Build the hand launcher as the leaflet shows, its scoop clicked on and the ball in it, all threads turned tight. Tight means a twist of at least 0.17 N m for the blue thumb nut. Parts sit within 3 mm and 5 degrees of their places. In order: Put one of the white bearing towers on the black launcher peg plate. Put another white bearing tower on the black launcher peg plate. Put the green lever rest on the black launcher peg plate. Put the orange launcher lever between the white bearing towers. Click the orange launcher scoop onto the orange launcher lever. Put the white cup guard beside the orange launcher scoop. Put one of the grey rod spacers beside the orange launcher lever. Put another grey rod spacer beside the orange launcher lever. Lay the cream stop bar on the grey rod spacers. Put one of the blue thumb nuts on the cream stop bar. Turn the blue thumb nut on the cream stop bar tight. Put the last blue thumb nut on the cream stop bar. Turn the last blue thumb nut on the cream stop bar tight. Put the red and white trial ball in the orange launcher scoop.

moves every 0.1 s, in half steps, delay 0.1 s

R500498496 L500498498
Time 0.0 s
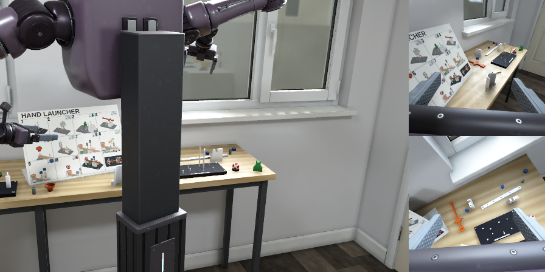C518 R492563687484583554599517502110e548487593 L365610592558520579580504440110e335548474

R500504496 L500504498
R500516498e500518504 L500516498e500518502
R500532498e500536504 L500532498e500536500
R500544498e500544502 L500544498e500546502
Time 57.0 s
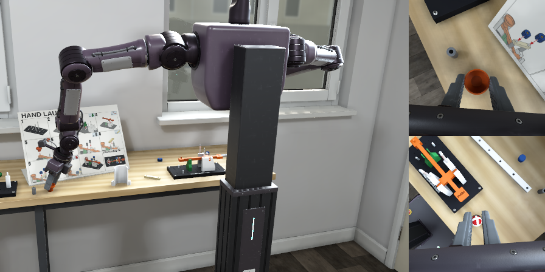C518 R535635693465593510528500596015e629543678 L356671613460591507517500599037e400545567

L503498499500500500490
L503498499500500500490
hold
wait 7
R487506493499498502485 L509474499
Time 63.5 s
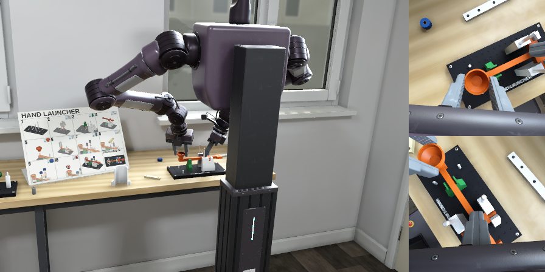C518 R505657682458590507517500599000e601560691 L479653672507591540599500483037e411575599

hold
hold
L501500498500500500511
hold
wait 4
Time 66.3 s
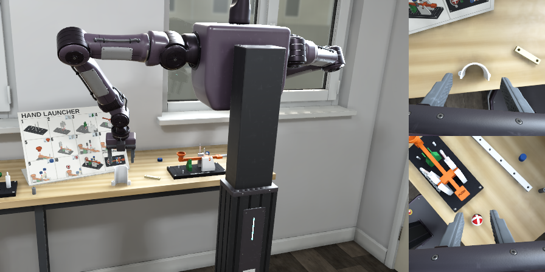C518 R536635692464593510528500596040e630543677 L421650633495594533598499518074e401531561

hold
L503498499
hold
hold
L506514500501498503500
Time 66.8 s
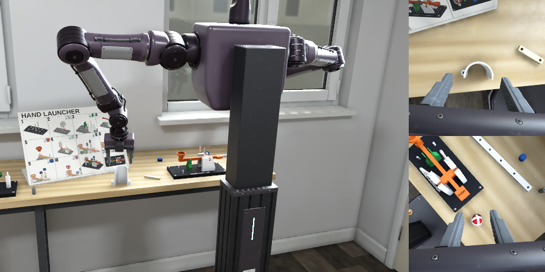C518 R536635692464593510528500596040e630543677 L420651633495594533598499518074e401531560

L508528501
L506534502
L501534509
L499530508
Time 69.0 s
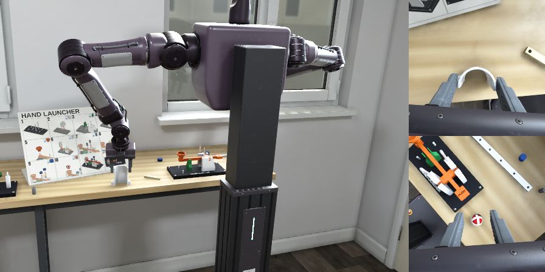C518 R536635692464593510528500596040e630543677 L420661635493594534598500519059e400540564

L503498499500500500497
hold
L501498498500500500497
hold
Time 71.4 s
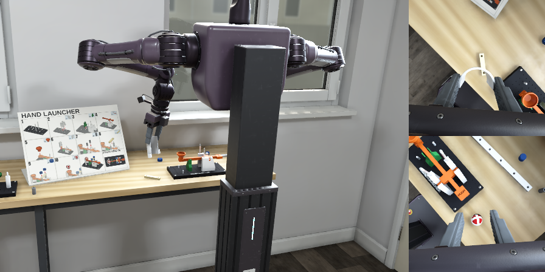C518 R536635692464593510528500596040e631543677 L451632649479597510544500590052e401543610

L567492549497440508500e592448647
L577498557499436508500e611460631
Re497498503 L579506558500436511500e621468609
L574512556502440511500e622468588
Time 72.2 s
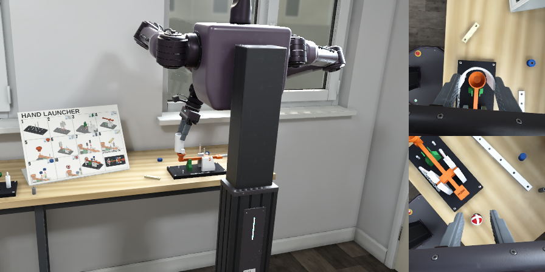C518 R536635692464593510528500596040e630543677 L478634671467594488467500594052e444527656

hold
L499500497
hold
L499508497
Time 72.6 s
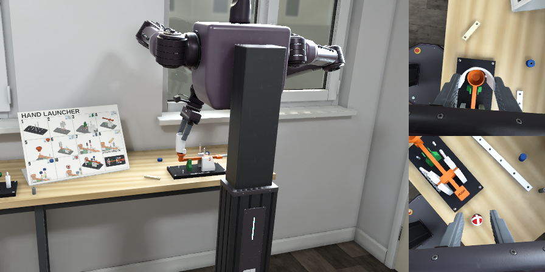C518 R536635692464593510528500596040e630542678 L478634671468594488464500593052e446527656

L495524496503502499500e509496503
L493540495e517502506
L497550497500502500500e521526507
L499558497e516538508
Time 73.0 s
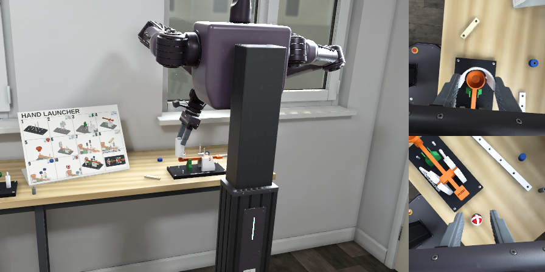C518 R536635692464593510528500596040e630542678 L477641671468594489465499594052e448527657

L499558497e509550503
L499550497
L499534497
L499520497
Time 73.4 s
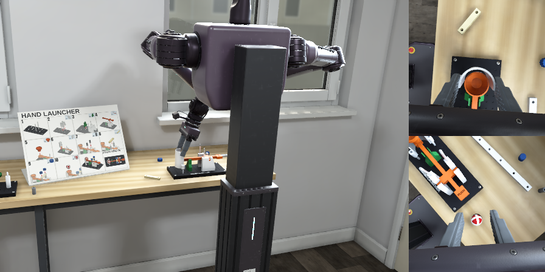C518 R536635692464593510528500596040e630543677 L477653671467594488466500594052e451537658

L501514498
L501514498
L498516499
L496512499
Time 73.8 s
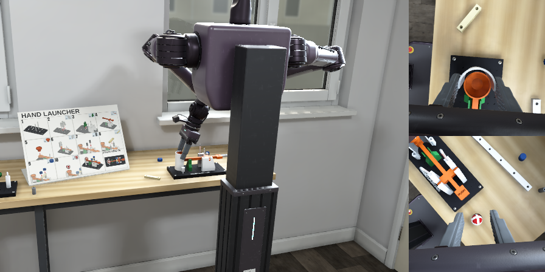C518 R536635692464593510528500596040e630543677 L478656671468594489466500594052e452540658

L499506497
hold
hold
L499500497501500498511
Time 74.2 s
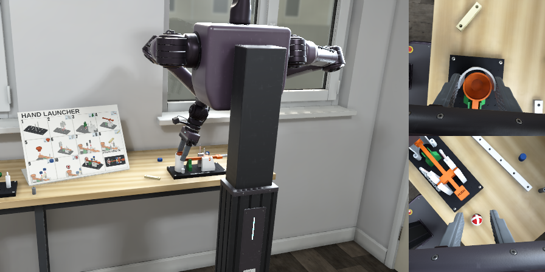C518 R536635692464593510528500596040e630543677 L478658671468594489466500594052e452541658

hold
hold
hold
R500500500500502500494 L499496497
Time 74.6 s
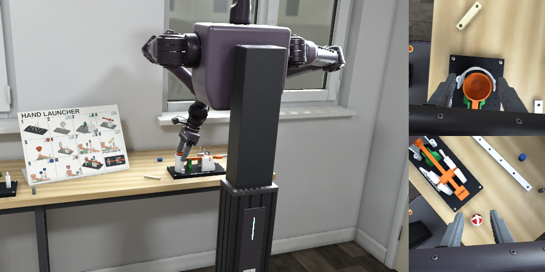C518 R536635692464593510528500596040e630543677 L478658671468594489466500594063e451541658

R499506508499512497500 L499478497
R501512522496526494500 L496456499
R500522540494542492500 L486436497500508500500
R500530555494554492500 L472426496500518500500
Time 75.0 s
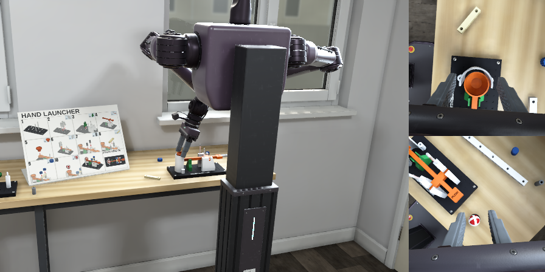C518 R536638696468594513541502591034e628544679 L477651671468594489467500594063e450537658

R500534559494560492500 L444438495501536498500e452432479
R503536558496564492500e447518534 L419460495501554496500e436438466
R502534560500564494500 L405476492503562499500e410464449
R502532560502564494500 L401482492502566501500e394494433
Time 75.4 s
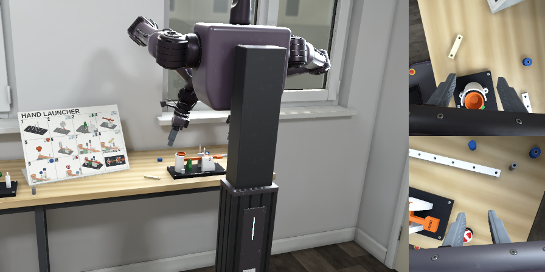C518 R537646710482596521578501562034e619548686 L463639671468595501499499600063e438523653

R505534559504564495500 L403484491501566504500e393512419
R502532560508564496500 L412486492502560507500e402518410
R504532561509562499500 L434490494502546507500e426522421
R505532559511562500500 L457492495502530507500e453516441
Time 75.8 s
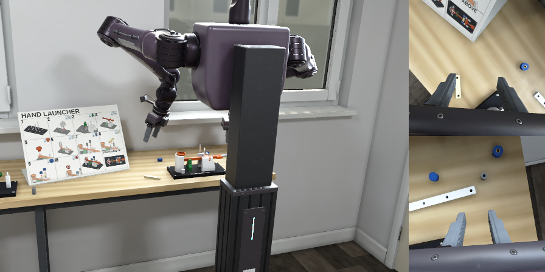C518 R537653722496596529597498523034e607553691 L445636669469594515541499591063e415524634

R505530557515558501500 L479494499501516504500e477510469
R505528551515552501500
R503520539512540502500 L501498498
R502512524508526503500
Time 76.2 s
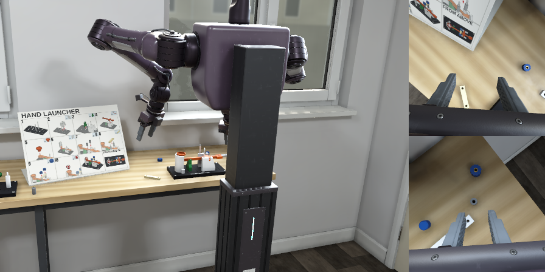C518 R538661737511592536597498475034e596560693 L439635669469593520554500584063e408526626

R502504511506512502500
hold
R501498498500500500500
hold
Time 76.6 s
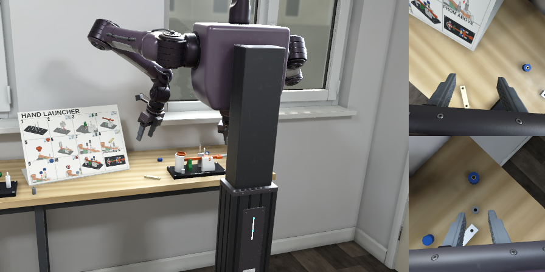C518 R538662739513591538594500466034e593562693 L439635669469593520553500585063e408526626

hold
hold
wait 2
R499498496
hold
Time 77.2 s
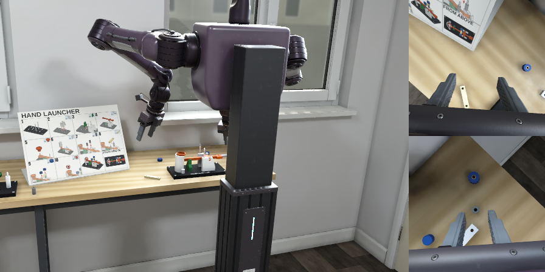C518 R538662739513592538594500466034e593562693 L439635669469593520553500585063e408526626

hold
hold
R501514503
R499528508501500498500
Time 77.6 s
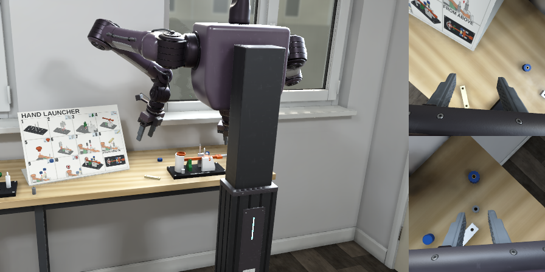C518 R537662739513592538594500466034e593562693 L439635669469593520553500585063e408526626

R503534510
R505532510502500501500
R505528510
R504520508
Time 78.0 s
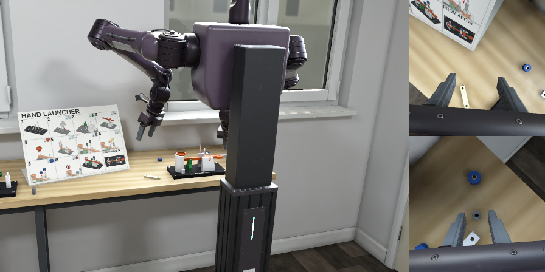C518 R538670742514591538594500466034e589565692 L439635669469593520553500585063e408526626

R503510503
R503502499
hold
R501498498500500500466
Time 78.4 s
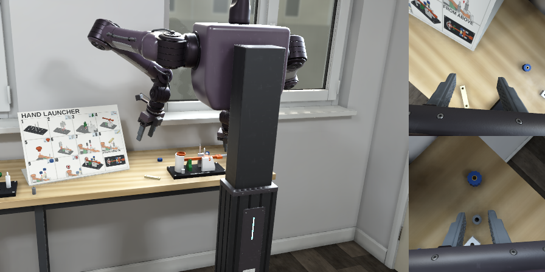C518 R538672743514591539594500466034e588566691 L439635669469593520553500585063e408526626

hold
hold
hold
hold
hold
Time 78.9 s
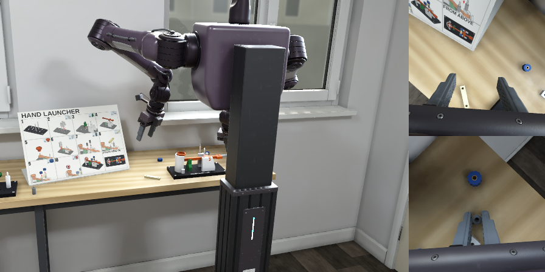C518 R538672743514591538594500466013e588566691 L439635669469593520553500585063e408526626

hold
hold
R499476491
R494452481
R482434466498492499500
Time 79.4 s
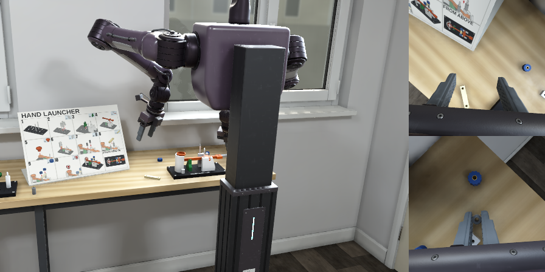C518 R538669742514591539594500466012e589566692 L439635669469593520553500585063e408526626

R470426453496480499500
R453430441492466499500
R441440432490454499500
R434446428492450499500
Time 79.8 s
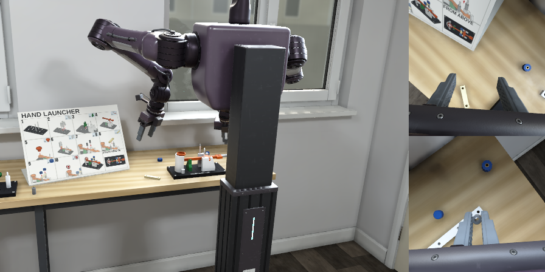C518 R531655732508592537598499481012e594560693 L439635669469593520553500585063e408526626

R435450426493448502500
R436454422497446503500
R438460418499444502500e486482510
R440470413499442502500
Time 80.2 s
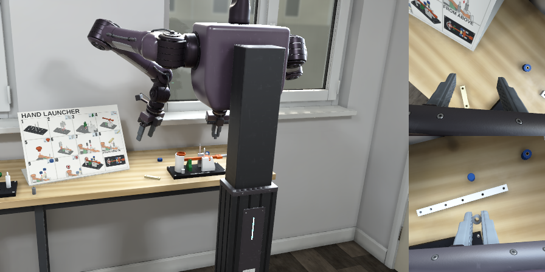C518 R517644716493594534598500521012e593556695 L439635669469593520553500585063e408526626

R441478409501442503500
R444486412505444504500
R453494417507448505500
R466498435506462506500
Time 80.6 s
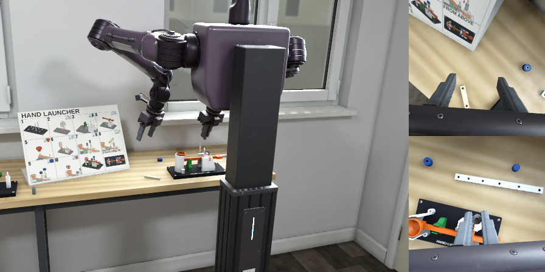C518 R502639694476593528575500566012e589555696 L439635669469593520553500585063e408526626

R481500457503476503500
R492500480501488503500
hold
hold
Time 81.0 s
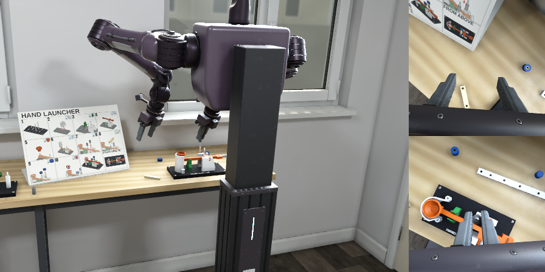C518 R498639686469591526564500577012e588556696 L439635669469593520553500585063e408526626

R503498499
R503500499
R503508499
R505518498
R503518497502500501500
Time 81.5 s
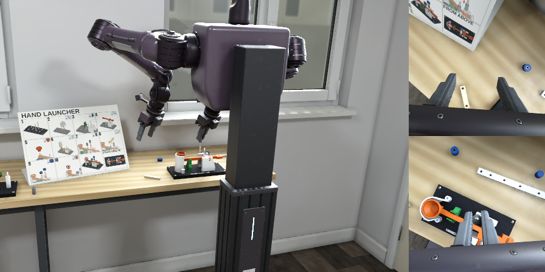C518 R498640687469591526564500577012e588556696 L439635669469593520553500585063e408526626

R503512499
R501506498
hold
hold
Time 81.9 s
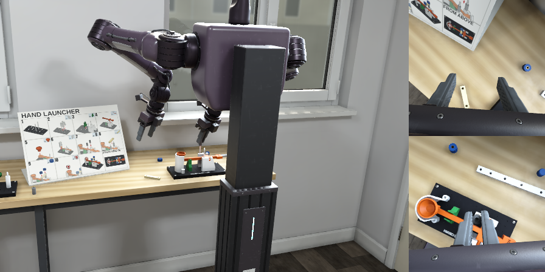C518 R499643686469591527564499577012e588558695 L439635669469593520553500585063e408526626

hold
R503512499
R503528499
R501536498
R503538499
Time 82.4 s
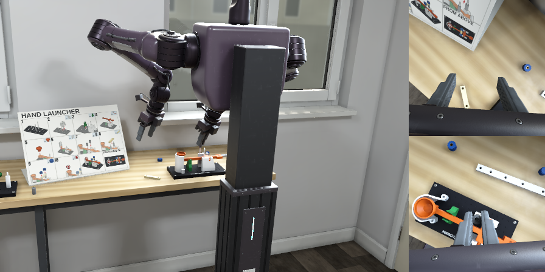C518 R499646686469591527564499577012e588559695 L439635669469593520553500585063e408526626

R503528499
R501516498
hold
R501502498
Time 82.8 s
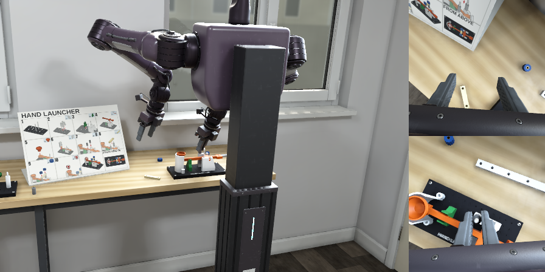C518 R499653687469591527564499577012e588562694 L439635669469593520553500585063e408526626

R503500499
hold
R503498499
R503482499
R501464498
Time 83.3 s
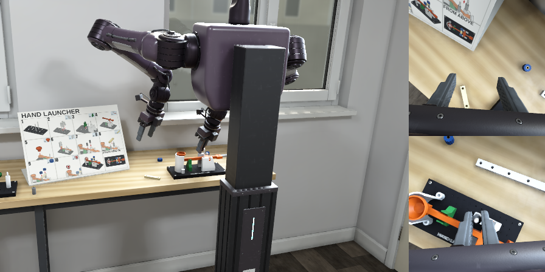C518 R499653686469591527564499577012e588562694 L439635669469593520553500585063e408526626

R501452498
R501448498
R501454498e495476509
R503464499
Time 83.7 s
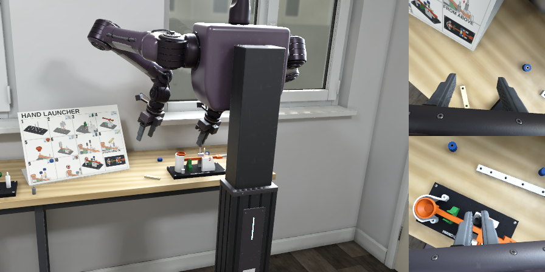C518 R499645686469591527564500577012e589558695 L439635669469593520553500585063e408526626

R500478500
hold
hold
hold
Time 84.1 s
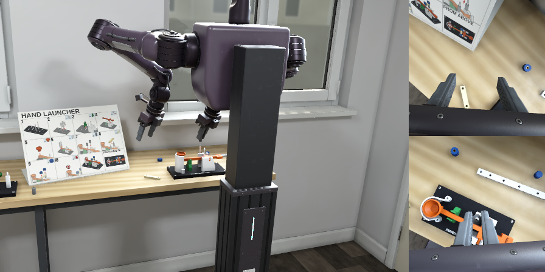C518 R498639687469591527564499577012e588556696 L439635669469593520553500585063e408526626

R503508497
R503516497
R501516498
R501512498
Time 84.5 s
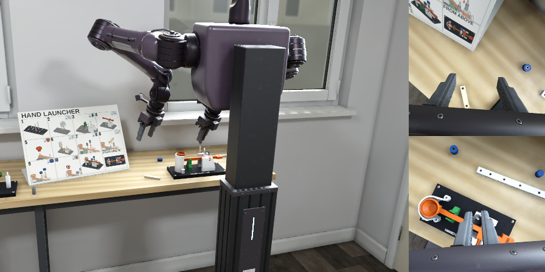C518 R499641686469591527564499577012e588556696 L439635669469593520553500585063e408526626

R501508498
R503506499
R503504499
hold
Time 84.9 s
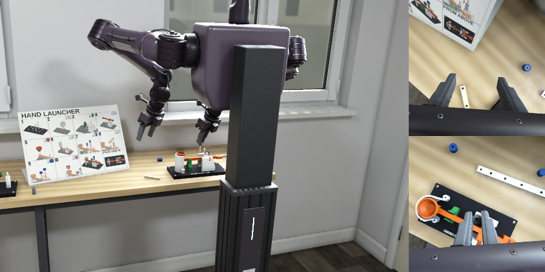C518 R499643686469591527564499577012e588557695 L439635669469593520553500585063e408526626

hold
R501514498
R501528498
R501536498
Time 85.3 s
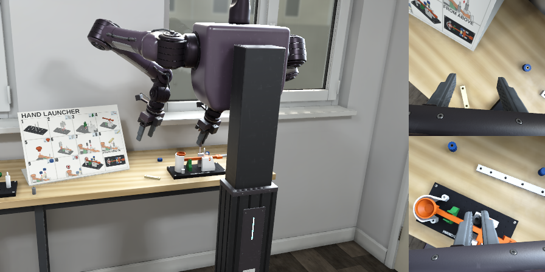C518 R499646686469591527564499577012e588558695 L439635669469593520553500585063e408526626

R503536499
R503528499
R501516498
R501506496
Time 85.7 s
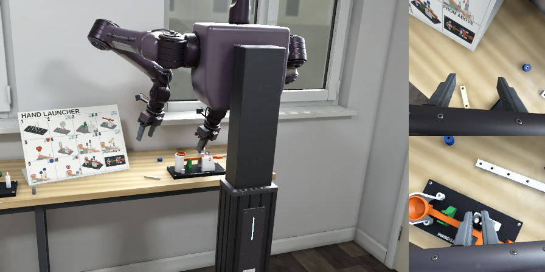C518 R499653687469591527564499577012e588561694 L439635669469593520553500585063e408526626

hold
hold
R503482499
R503464499
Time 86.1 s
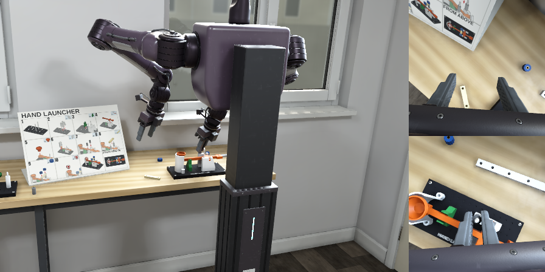C518 R499653686469591527564499577012e588562694 L439635669469593520553500585063e408526626

R501452498
R501448498
R501454498
R503464499
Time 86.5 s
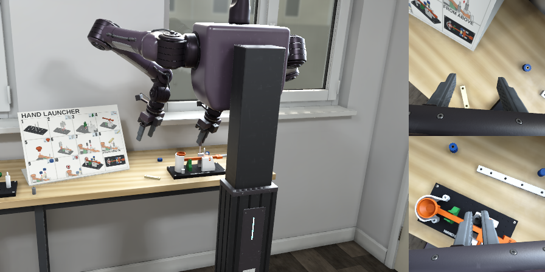C518 R499642686468591527564500577012e589558695 L439635669469593520553500585063e408526626

R500478500
hold
hold
hold
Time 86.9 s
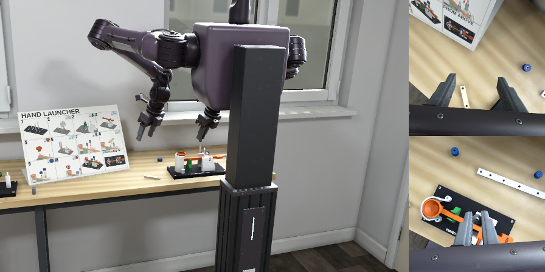C518 R498639686469591527564499577012e588556696 L439635669469593520553500585063e408526626

R503508499
R503516499
R503516499
R501510498
R501508498
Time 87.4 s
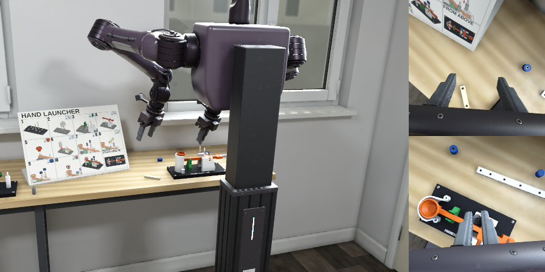C518 R499642686469591527564499577012e589558695 L439635669469593520553500585063e408526626

R501506498
R503506499
hold
hold
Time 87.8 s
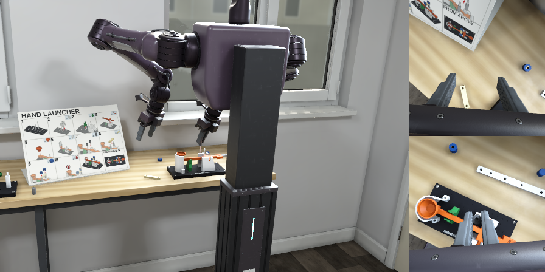C518 R499643686469591527564499577012e589558695 L439635669469593520553500585063e408526626

hold
R501514498
R501528498
R501536496
